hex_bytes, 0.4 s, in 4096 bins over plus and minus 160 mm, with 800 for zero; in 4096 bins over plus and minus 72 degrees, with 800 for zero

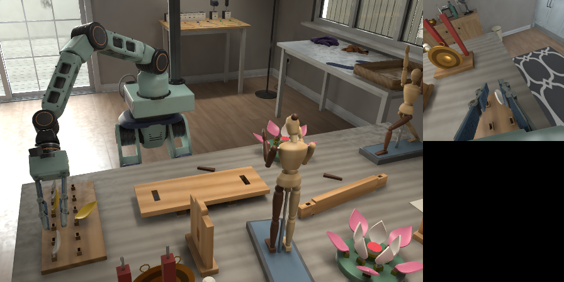R -398 648 783, 24 64 -73, -95 0 -32, 30. Base. Camera 790, 1 46 89, 100 -2 0

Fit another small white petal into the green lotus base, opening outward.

6FB7E98FA800800800C85800800800
